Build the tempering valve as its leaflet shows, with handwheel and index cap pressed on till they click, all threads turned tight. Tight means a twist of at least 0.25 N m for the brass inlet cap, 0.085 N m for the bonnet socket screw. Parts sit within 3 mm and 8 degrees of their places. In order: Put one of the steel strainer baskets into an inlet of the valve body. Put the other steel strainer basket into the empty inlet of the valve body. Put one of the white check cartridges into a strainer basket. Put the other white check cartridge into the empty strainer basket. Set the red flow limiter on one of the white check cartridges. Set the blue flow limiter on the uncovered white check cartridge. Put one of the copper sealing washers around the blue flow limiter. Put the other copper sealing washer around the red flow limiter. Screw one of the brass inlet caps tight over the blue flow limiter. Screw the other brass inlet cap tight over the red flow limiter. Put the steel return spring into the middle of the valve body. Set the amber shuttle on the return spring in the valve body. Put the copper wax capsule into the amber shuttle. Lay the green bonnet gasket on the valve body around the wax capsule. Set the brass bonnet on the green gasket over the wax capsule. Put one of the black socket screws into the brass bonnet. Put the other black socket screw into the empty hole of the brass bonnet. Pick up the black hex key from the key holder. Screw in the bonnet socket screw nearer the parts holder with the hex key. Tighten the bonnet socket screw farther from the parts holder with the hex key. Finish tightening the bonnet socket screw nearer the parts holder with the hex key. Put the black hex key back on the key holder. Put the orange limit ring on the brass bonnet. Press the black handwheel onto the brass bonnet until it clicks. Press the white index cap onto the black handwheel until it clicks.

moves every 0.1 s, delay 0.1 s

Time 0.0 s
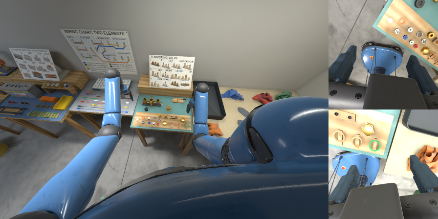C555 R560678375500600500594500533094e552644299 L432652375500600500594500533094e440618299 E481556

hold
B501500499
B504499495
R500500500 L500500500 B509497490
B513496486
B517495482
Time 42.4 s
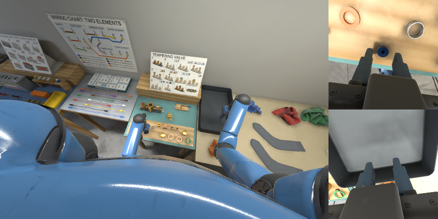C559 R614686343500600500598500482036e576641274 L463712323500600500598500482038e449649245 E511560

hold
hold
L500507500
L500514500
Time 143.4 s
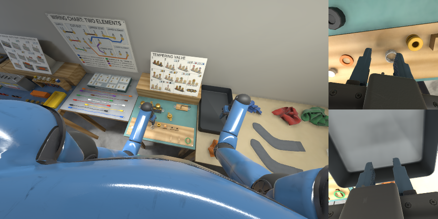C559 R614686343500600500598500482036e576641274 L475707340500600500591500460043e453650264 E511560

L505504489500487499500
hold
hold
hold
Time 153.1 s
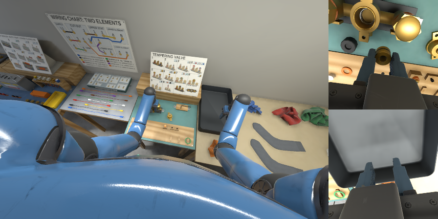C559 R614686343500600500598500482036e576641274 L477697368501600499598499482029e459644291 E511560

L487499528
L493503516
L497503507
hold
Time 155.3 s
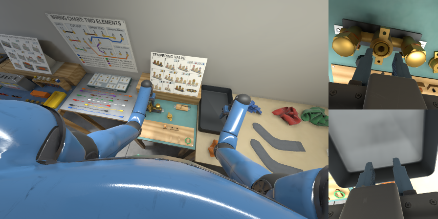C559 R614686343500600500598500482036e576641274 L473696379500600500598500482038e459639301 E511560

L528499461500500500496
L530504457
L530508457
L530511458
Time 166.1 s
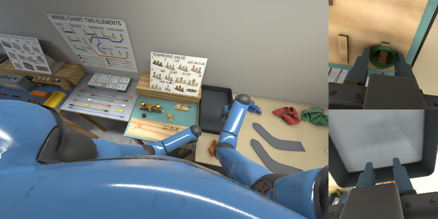C559 R614686343500600500598500482036e576641274 L549717307500600500598500481047e478645272 E511560

L483485516
L472486526
L465487533
L462488537
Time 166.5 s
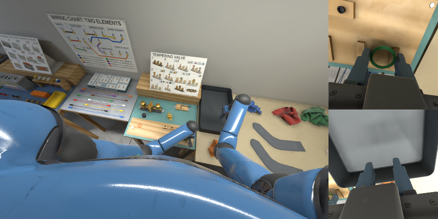C559 R614686343500600500598500482036e576641274 L540710316500600500598500481047e472647273 E511560

L462488538
L462488537
L462489537
L461489537
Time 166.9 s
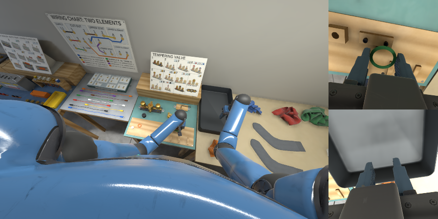C559 R614686343500600500598500482036e576641274 L525705330500600500598500481047e468647274 E511560

L461488537
L462487537
L462488538
L462488538
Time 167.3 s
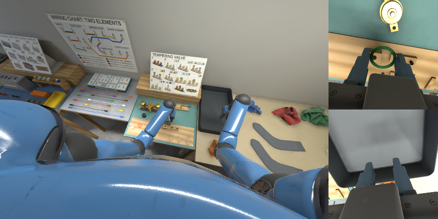C559 R614686343500600500598500482036e576641274 L508700347500600500598500481047e465647279 E511560

L462489537
L462490537
L461494538
L461497538
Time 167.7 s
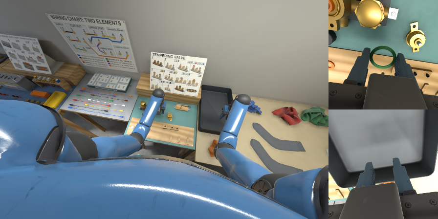C559 R614686343500600500598500482036e576641274 L491696363500600500598500481047e463644289 E511560

L463499535
L468500531
L478503522
L488505512
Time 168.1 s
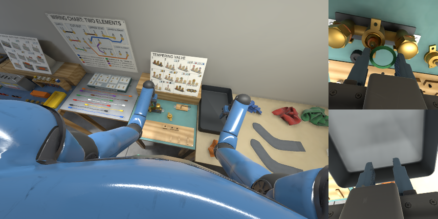C559 R614686343500600500598500482036e576641274 L473695380500600500598500481047e459639302 E511560

L495503504500500500500
hold
L500500500
hold
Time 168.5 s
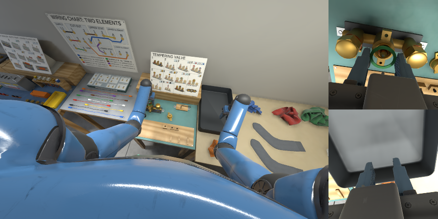C559 R614686343500600500598500482036e576641274 L471696382500600500598500481047e458638303 E511560

hold
L500504499
L500509499
L500511499
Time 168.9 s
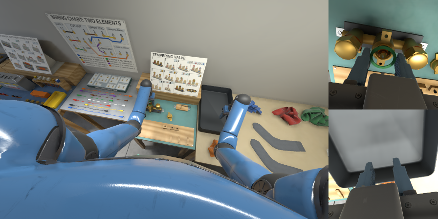C559 R614686343500600500598500482036e576641274 L471699382500600500598500481047e459638303 E511560

L501510500
L500509500
L500507500500500500509
hold
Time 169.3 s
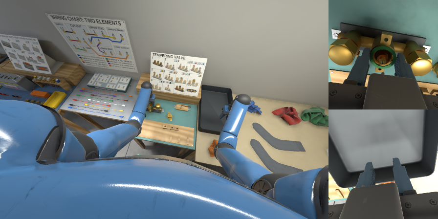C559 R614686343500600500598500482036e576641274 L471703382500600500598500481047e459638303 E511560

hold
hold
hold
hold
L500491500
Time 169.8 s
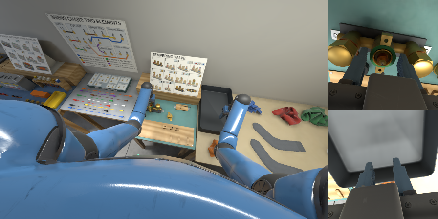C559 R614686343500600500598500482036e576641274 L471703382500600500598500481056e459638303 E511560

L501482499500499500500
L507481496500498500500
L515484492500496500500
L527490487500493500500
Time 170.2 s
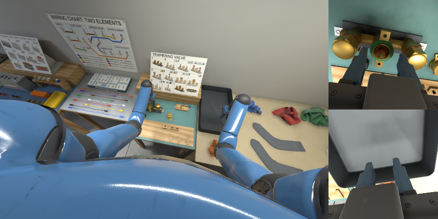C559 R614686343500600500598500482036e576641274 L473697381500600500599500483056e459639302 E511560

L537497482500490500500
L543500480500487500500
L545501479500486500500
L543504479500486500500
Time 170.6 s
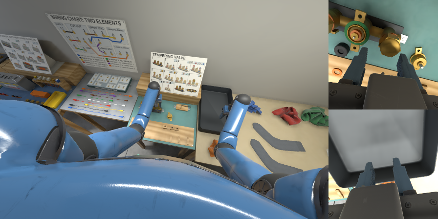C559 R614686343500600500598500482036e576641274 L490695373500600500600500500056e465641297 E511560

L541508480500486500500
L537514482500488500500
L534518484500490499500
L526516488500493499500
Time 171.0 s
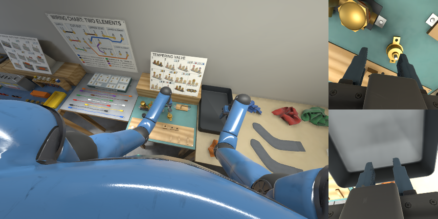C559 R614686343500600500598500482036e576641274 L507700365499600500598501520056e471641294 E511560

L517512492500496499500
L509506496
hold
L500499500500500500500
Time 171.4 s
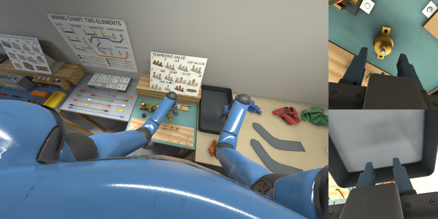C559 R614686343500600500598500482036e576641274 L514704362500600500597500525056e473641293 E511560

hold
L500501500
L500510499
L499519499
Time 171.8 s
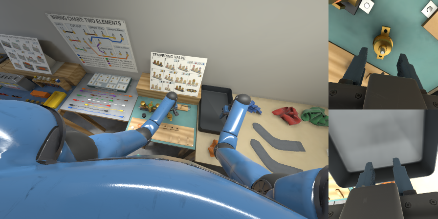C559 R614686343500600500598500482036e576641274 L514706362500600500597500525056e473640293 E511560

L499523499
L500523500
L500518500
L500511500
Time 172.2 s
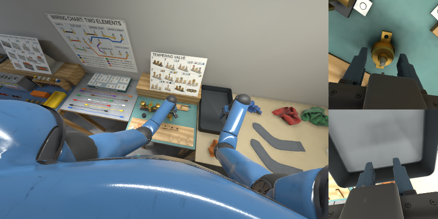C559 R614686343500600500598500482036e576641274 L514715361500600500597500525056e474640295 E511560

L500505499
hold
hold
L499500500500500500479
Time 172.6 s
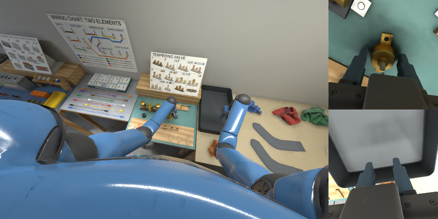C559 R614686343500600500598500482036e576641274 L514717361500600500597500525056e474640295 E511560

hold
hold
hold
hold
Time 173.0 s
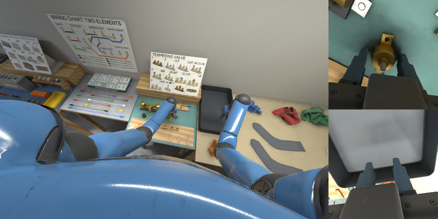C559 R614686343500600500598500482036e576641274 L514717361500600500597500525045e474640295 E511560

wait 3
L500499500500500500492
hold
hold
L498488501
L494476503500501500500
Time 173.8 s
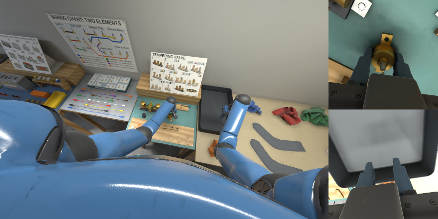C559 R614686343500600500598500482036e576641274 L514717361500600500597500525042e473640295 E511560

L486464507500504500500
L479457510500508500500
L476459512500510500500
L474467512499510500500
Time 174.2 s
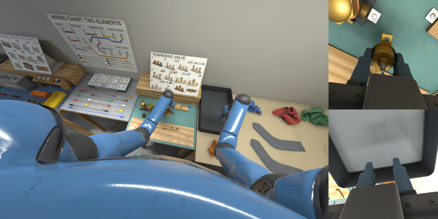C559 R614686343500600500598500482036e576641274 L507701365500600500599500517042e470641294 E511560

L471477514499511500500
L467486516500511501500
L460494519500512501500
L455497522500513500500
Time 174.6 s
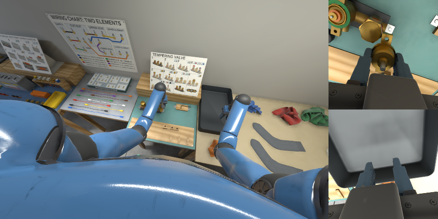C559 R614686343500600500598500482036e576641274 L493692371500600500600500500042e466641296 E511560

L454499522501512500500
L458500520501510500500
L470501514500506500500
L483502508500503501500
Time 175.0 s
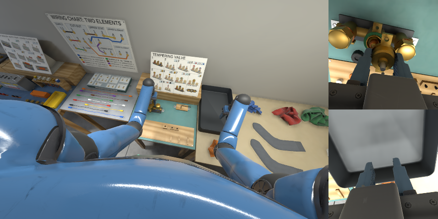C559 R614686343500600500598500482036e577641274 L474692380501600500599499484042e460639301 E511560

L493502503
hold
hold
hold
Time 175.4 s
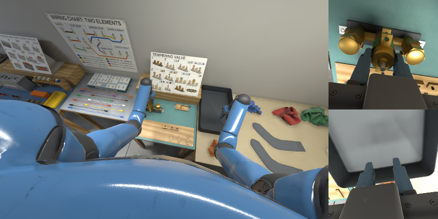C559 R614686343500600500598500482036e576641274 L471693382500600500598500482042e459638303 E511560

L499504499
L499509499
L500511499
L500510499
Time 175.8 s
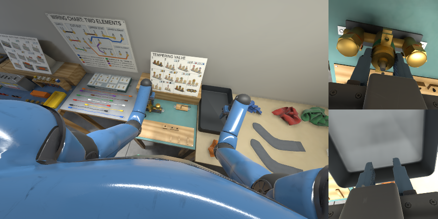C559 R614686343500600500598500482036e576641274 L471696382500600500598500482042e459638303 E511560

L500508500
L500507500500500500510
L500504500500500500508
hold
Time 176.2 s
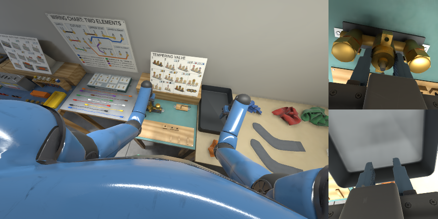C559 R614686343500600500598500482036e576641274 L471700382500600500598500482042e459638303 E511560

hold
hold
hold
hold
hold
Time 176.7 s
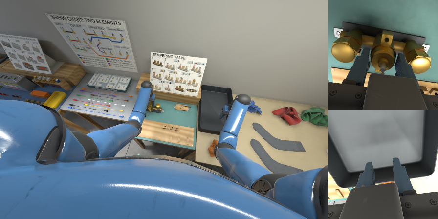C559 R614686343500600500598500482036e576641274 L471700382500600500598500482050e459638303 E511560

L500490499
L500480499
L503475497
L507476493
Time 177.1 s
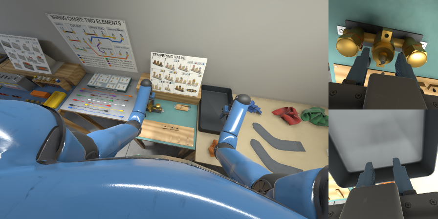C559 R614686343500600500598500482036e576641274 L471695381500600500598500482050e459638303 E511560

L514484485
L522494477
L529504469
L533511465500500499474
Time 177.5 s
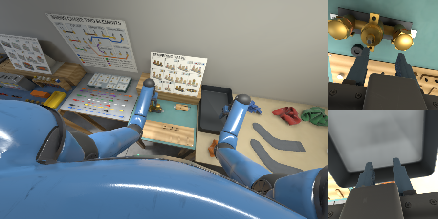C559 R614686343500600500598500482036e576641274 L479689374499600500598501482050e460641298 E511560

L534515464
L534516464
L533517465500500500500
L534518465
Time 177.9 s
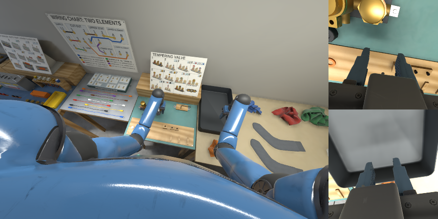C559 R614686343500600500598500482036e576641274 L496697356500600500598500482034e463646284 E511560

L534517465
L533517464
L532516465
L530515468
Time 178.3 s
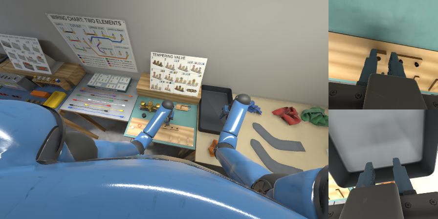C559 R614686343500600500598500482036e576641274 L509704342499600500598501482024e464647277 E511560

L523511476
L516508483
L508504491
hold
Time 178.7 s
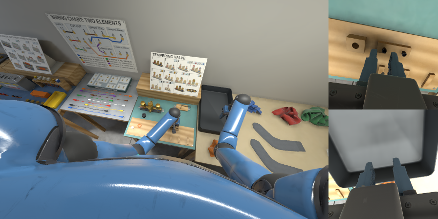C559 R614686343500600500598500482036e576641274 L518708333500600500598500482024e465648273 E511560

hold
hold
hold
L500507500
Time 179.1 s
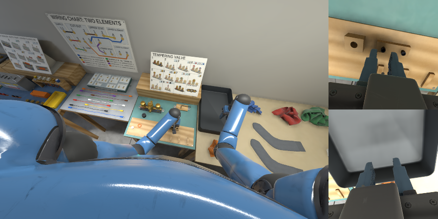C559 R614686343500600500598500482036e576641274 L518708333500600500598500482024e465648273 E511560

L499514500
L499514500
L500509500
L500505500
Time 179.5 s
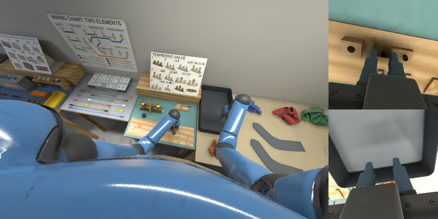C559 R614686343500600500598500482036e576641274 L518714333500600500598500482024e465648273 E511560

hold
hold
L500499499500500500484
hold
hold
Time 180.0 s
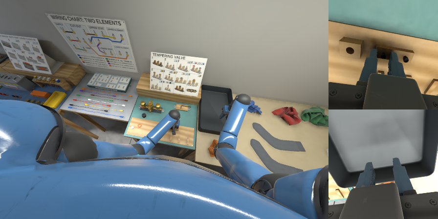C559 R614686343500600500598500482036e576641274 L518714332500600500598500482024e465648273 E511560

hold
hold
hold
hold
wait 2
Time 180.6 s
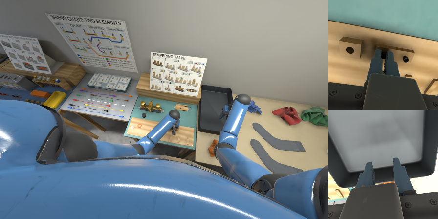C559 R614686343500600500598500482036e576641274 L518714332500600500598500482009e465648273 E511560

hold
L500500500500500500497
hold
hold
L499490501
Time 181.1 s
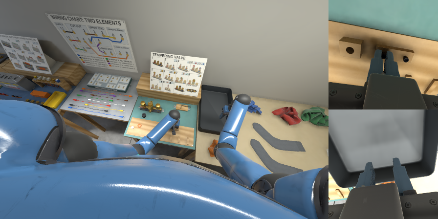C559 R614686343500600500598500482036e576641274 L518714333500600500598500482008e465648273 E511560

L497481503
L488481510
L478484517
L469486525
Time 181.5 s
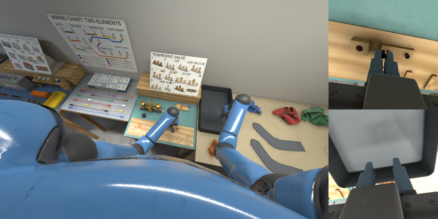C559 R614686343500600500598500482036e576641274 L513706337500600500598500482008e463648274 E511560

L463487531
L462488533
L462488532
L461487532
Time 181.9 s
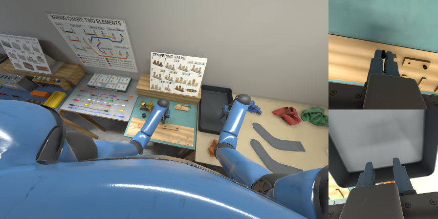C559 R614686343500600500598500482036e576641274 L498702349500600500598499482008e462648277 E511560

L461487532
L461488532
L462488532
L465489529
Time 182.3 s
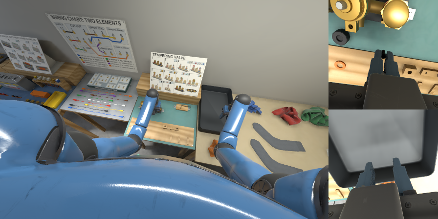C559 R614686343500600500598500482036e576641274 L479695365500600500598500482008e459645288 E511560

L471492524
L481498516
L490504509
L496504503
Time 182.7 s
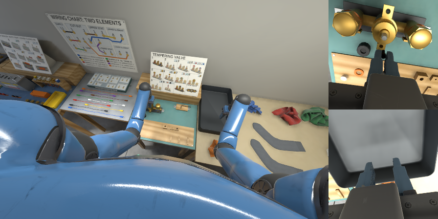C559 R614686343500600500598500482036e576641274 L470694372500600499598500482008e457643293 E511560

hold
hold
hold
L500505500
L500511499
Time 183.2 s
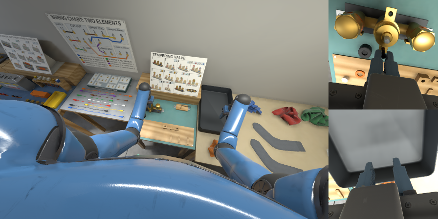C559 R614686343500600500598500482036e576641274 L470695373500600500598500482008e457643294 E511560

L500511499
L500509500500500500510
hold
hold
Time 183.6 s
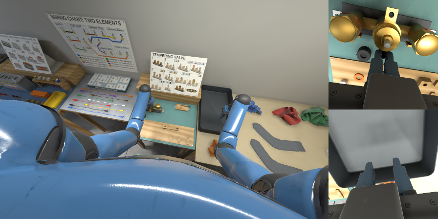C559 R614686343500600500598500482036e576641274 L469699372500600500598500482008e457643294 E511560

hold
hold
hold
hold
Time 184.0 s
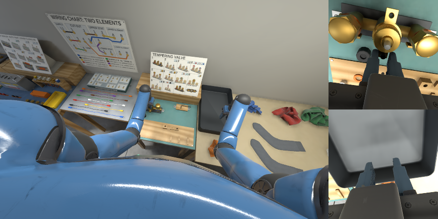C559 R614686343500600500598500482036e576641274 L470700372500600500598500482018e457643294 E511560

L500490499
L501481499
L503481498
L507487496
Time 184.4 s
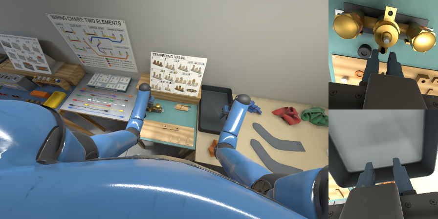C559 R614686343500600500598500482036e576641274 L470694372500600500598500482018e457643294 E511560

L518497488
L529505480
L537510474
L541511472500500500506
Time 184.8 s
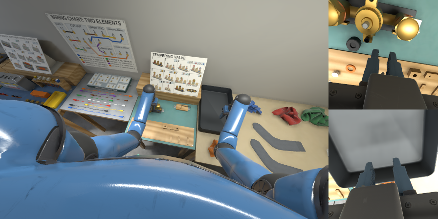C559 R614686343500600500598500482036e576641274 L482695364500600500598500482018e460645288 E511560

L542512471
L543512471
L543512471
L542512471
